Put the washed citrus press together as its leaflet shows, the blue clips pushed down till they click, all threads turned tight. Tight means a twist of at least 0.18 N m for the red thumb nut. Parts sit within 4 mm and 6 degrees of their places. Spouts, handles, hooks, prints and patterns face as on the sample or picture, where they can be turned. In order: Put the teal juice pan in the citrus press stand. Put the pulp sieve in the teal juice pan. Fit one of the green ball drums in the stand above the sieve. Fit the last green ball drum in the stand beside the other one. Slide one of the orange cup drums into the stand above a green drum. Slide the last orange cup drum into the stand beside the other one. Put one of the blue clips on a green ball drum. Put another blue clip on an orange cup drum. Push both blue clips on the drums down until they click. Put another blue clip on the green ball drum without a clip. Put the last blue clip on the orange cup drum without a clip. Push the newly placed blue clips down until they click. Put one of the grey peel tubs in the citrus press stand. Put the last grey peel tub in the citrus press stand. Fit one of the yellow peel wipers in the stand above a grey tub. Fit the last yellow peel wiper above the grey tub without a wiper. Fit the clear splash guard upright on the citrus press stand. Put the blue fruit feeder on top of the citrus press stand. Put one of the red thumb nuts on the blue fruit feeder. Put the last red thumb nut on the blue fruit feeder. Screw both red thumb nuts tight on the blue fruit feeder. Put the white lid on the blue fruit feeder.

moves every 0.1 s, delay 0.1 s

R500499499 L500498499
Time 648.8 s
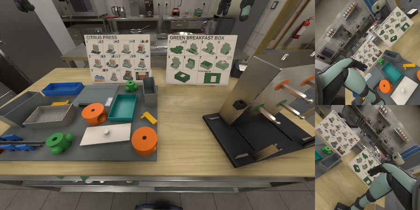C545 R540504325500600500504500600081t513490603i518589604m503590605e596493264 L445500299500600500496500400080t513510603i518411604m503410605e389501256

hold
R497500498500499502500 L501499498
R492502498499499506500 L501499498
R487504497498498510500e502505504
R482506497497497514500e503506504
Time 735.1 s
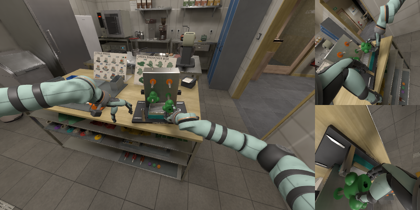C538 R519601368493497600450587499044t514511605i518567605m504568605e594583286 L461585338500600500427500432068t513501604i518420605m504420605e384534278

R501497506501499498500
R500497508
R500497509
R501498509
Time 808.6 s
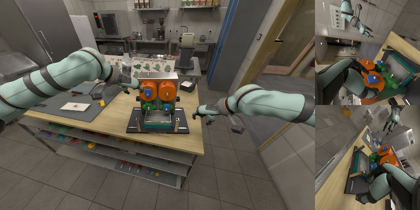C538 R549585330507598520417494555029t512511605i513568606m505537562e624535265 L477560351498582557400503492028t512489604i513432605m505463562e395544291

L507503523506506501500
L503503522
L501502519
L500501517
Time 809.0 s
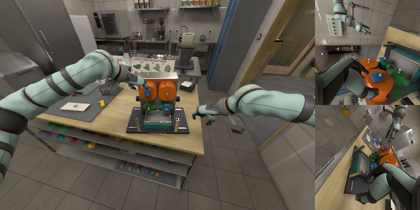C538 R549585330507598520417494555029t512511605i513568606m505537562e624535265 L481562363502577564400500503028t512489604i513432605m505463562e402549296

L500503512
L500506505
L499507500
L499506499
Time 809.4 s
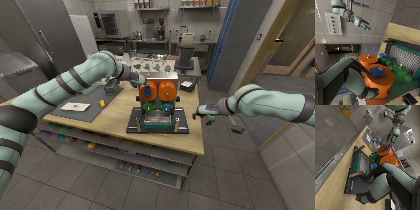C538 R549585330507598520417494555029t512511605i513568606m505537562e623535265 L481564368502577564400500502028t512489604i513432605m505463562e404550297

L499505500
L500508500500500501500
L500511501
L500514502
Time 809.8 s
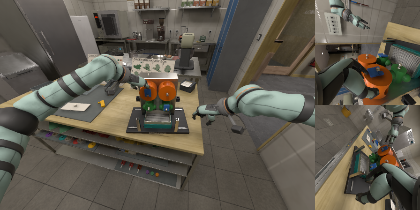C538 R549585330507598520417494555029t512511605i513568606m505537562e624536265 L481565368502576565400501502028t512489604i511432605m505463562e404552298

L499516503i503501501
L500519504
R500500502 L500520504i504502501
hold
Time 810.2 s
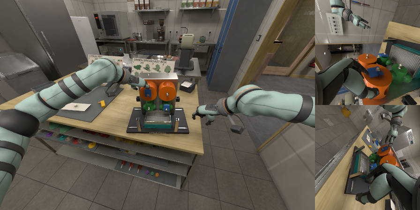C538 R549585331507598521417494555029t512511605i513568606m505537562e624536267 L481566369504575566400503502029t512489604i511432605m505463562e404553299

hold
L501519504i505503502
hold
hold
L501510503i506503501
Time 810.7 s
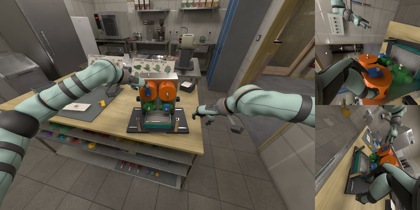C538 R549585331507598521417494555029t512511605i513568606m505537562e624536267 L481566369505575566400505502029t512489604i511431605m505463562e403554299

L501500500
L500492486497500505500i506504501e495483497
L497485469497498503500i506503501
L490485462494494500500i502501500
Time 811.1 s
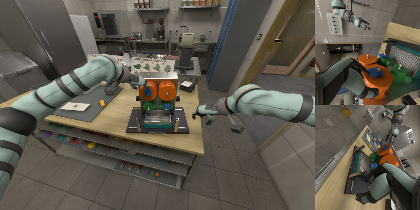C538 R549586330507598520417494555029t512511605i513568606m505537562e623536265 L481564365503577564400502502028t512489604i514433606m505463562e402550296

L484489465491490497500i497498499
L481495472489488497500
L482498478488488496500
L483499481488488496500
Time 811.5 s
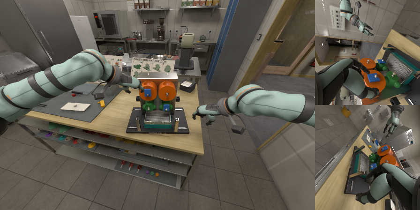C538 R549585330507598521417494555029t512511605i513568606m505537562e624535265 L475561352497583555401504488028t512489604i514433605m505463562e394543290

L483499480488488496500i499500500
L483498479488488496500
L482498478489488496500
L482498479489488496500
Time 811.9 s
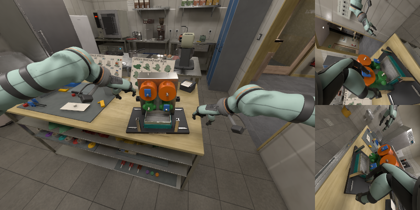C538 R549585330507598520417494555029t512511605i513568606m505537562e624535265 L467561343494592539405507469028t512489604i513433605m505463562e387539283

L483498481489489496500
L487499485491491497500
L491499490494494498500
L496499494497497499500
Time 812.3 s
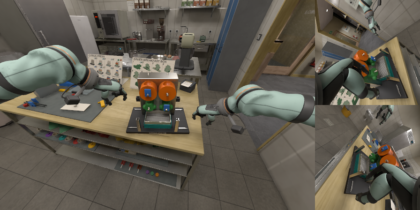C538 R549585330507598520417494555029t512511605i513568606m505537562e624535265 L460561335494597523412506453028t512489604i513433605m505463562e382535276

hold
hold
hold
B501503501
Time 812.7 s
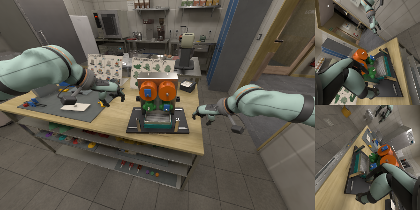C538 R549585330507598520417494555029t512511605i513568606m505537562e624535265 L459561333495598520413506450028t512489604i513433605m505463562e381535275

B505513505
B511526510
B515538514
B518548518
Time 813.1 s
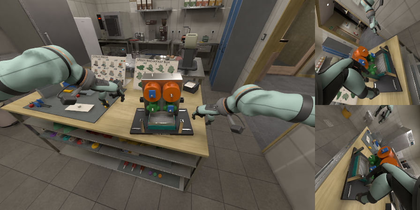C538 R548585331506598521417493555029t512511605i513568606m505537562e623536265 L458560334494598521413505450028t512489604i513433605m505463562e381535276

B520553520
B521554521
B520551520
B517544517
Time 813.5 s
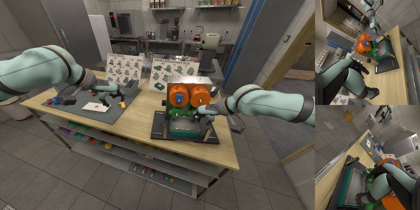C538 R549585330507598520417495555029t512511605i513568606m505537562e628535262 L459561333495598520413506450028t512489604i513433605m505463562e386535274

B513534513
B509521508
L505497497 B504510504
B504509504
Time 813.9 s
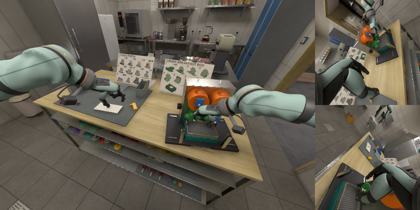C538 R550585330507598520417495555029t512511605i513568606m505537562e627535263 L460561333495598520413506450028t512489604i513433605m505463562e384534274

B510518508
B517531512
B523542517
B526549520
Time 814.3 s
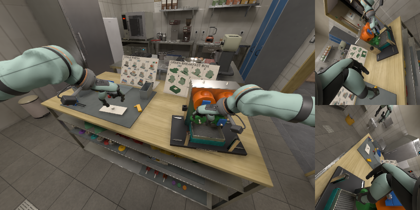C538 R548586331506598521417493555029t512511605i513568606m505537562e622536265 L458560334494598521413505450028t512489604i513433605m505463562e380535276

B527552521
B526550520
B524545518
B519536515
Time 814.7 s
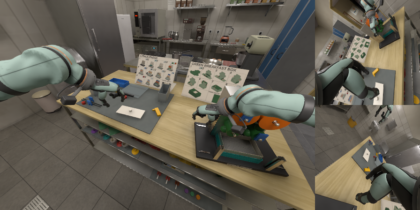C538 R549585330507598520417495555029t512511605i513568606m505537562e628535261 L460561333495598520413506450028t512489604i513433605m505463562e386535273

B513525511
B507512506
B505507503
B511512505
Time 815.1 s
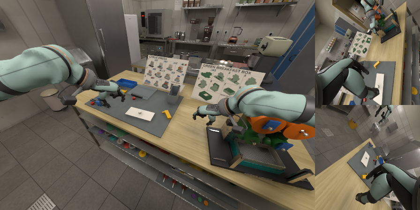C538 R550585330507598520417495555029t512511605i513568606m505537562e626535263 L460561332495598520413506450028t512489604i513433605m505463562e384534274

B520522510
B529531515
B535539518
B538543519
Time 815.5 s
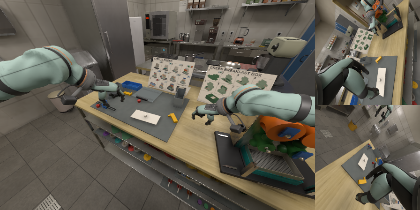C538 R548585331506598521417494555029t512511605i513568606m505537562e624536264 L458561334494598521413505450028t512489604i513433605m505463562e382535275

B539544519
B537541519
B531535517
B524527513
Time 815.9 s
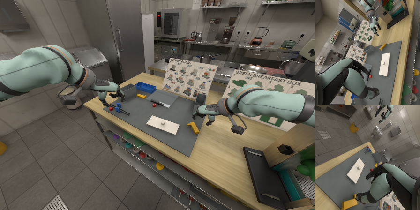C538 R549585330507598520417495555029t512511605i513568606m505537562e627535261 L459561333495598520413506450028t512489604i513433605m505463562e384535272

B516518508
B508508504
B507506503
B515512507
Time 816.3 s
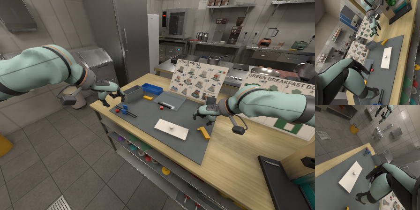C538 R550585329507598520417495555029t512511605i513568606m505537562e626535263 L460561332495598520413506450028t512489604i513433605m505463562e383534273

B525522512
B534530516
B540536519
B543539520
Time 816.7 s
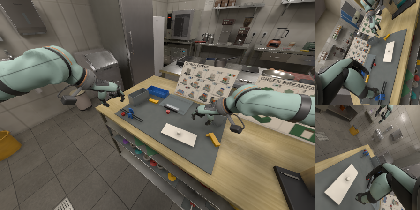C538 R548585331506598520417494555029t512511605i513568606m505537562e624536264 L458561334494598521413505450028t512489604i513433605m505463562e382535274

B543539520
B540535519
B533529516
B525522512
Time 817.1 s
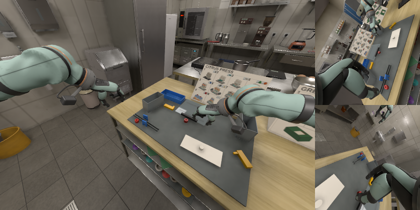C538 R549585330507598520417495555029t512511605i513568606m505537562e627535261 L459561333495598520413506450028t512489604i513433605m505463562e384535272

B515513507
hold
hold
hold
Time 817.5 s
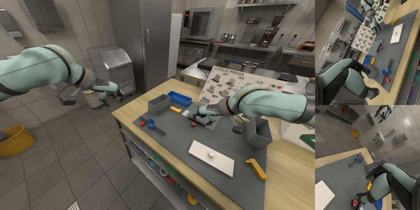C538 R550585329507598520417495555029t512511605i513568606m505537562e625535263 L460561332495598520413506450028t512489604i513433605m505463562e382534273

hold
hold
hold
hold
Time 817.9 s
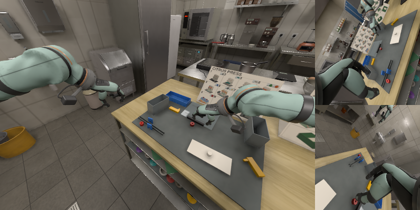C538 R549585331507598520417494555029t512511605i513568606m505537562e623536265 L459561333494598520413505450028t512489604i513433605m505463562e381535275

hold
hold
hold
L504504503502504500500
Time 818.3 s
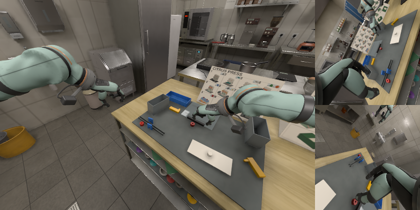C538 R549585330507598520417494555029t512511605i513568606m505537562e624536265 L459561333495598521413506450028t512489604i513433605m505463562e381535275

L507510509504508500500
L512515514506511501500
L515520516508514501500
L516521517509516501500
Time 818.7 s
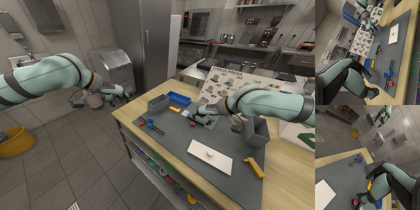C538 R549585330507598520417494555029t512511605i513568606m505537562e624536265 L464568339498596529406508466028t512489604i513433605m505463562e384541280

L516521517509516501500
L516521517509516501500
L517521517509516501500
L516521518509516501500
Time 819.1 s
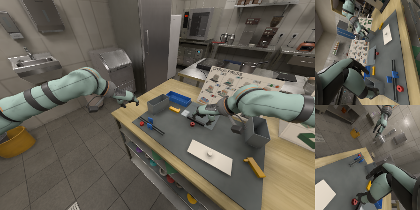C538 R549585330507598520417494555029t512511605i513568606m505537562e624535265 L471576347504592540401510488028t512489604i513433605m505463562e388549285

L516522518509516501500
L516522518509516501500
L516521518509516501500
L516521518509516501500
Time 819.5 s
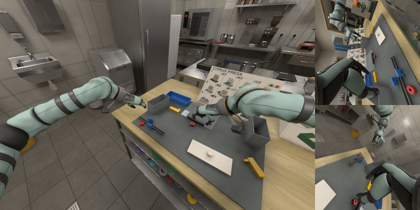C538 R549585330507598520417494555029t512511605i513568606m505537562e624535265 L479588357515585550402508517028t512489604i513433605m505463562e398563292

L516521518509516501500
L515525518509516501500
L514528517509515501500
L511534513507512501500
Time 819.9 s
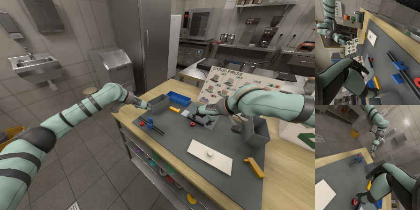C538 R549585330507598520417494555029t512511605i513568606m505537562e624535265 L486598364526580555408504539028t512489604i513433605m505463562e406571296

L507539508505508501500
L504534503
L501525500
L499512499501500500500
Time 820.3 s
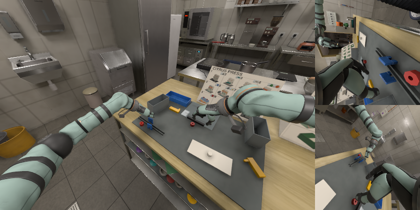C538 R549585330507598520417494555029t512511605i513568606m505537562e623535264 L489613368531577556412500548028t512489604i513433605m505463562e415580296

hold
hold
L500498499
hold
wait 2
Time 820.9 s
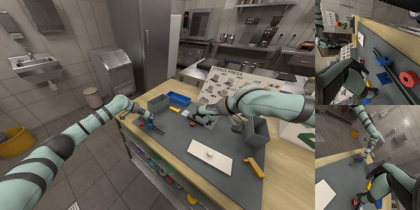C538 R549585330507598520417494555029t512511605i513568606m505537562e624535265 L489616368531576556412500548028t512489604i513433605m505463562e416582296

hold
hold
L499498499
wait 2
L499504499
L498510499
L499512499
L499513498
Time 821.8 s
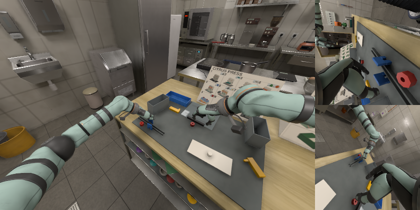C538 R549585330507598520417494555029t512511605i513568606m505537562e624535265 L489618368531576556412500548028t512489604i513433605m505463562e416583296

L499512498
L500510499
L500505499
hold
